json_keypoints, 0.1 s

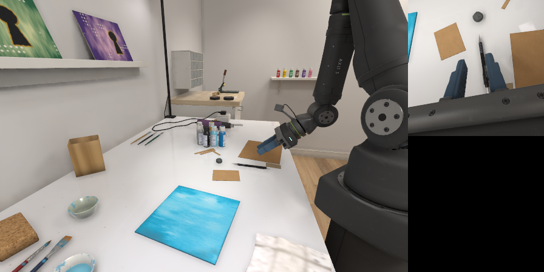R 53 -336 831, 56 -55 -62, -71 -71 -1, 32. Camera 550 113 1116, -47 -81 -34, -86 50 -1
{"arm": {"points": [-14.2, -270.8, 905.9, 71.1, -318.0, 831.3, 34.7, -354.5, 830.6]}}

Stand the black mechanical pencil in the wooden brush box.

{"arm": {"points": [-24.3, -270.5, 897.5, 57.8, -319.0, 820.3, 20.5, -354.6, 820.1]}}
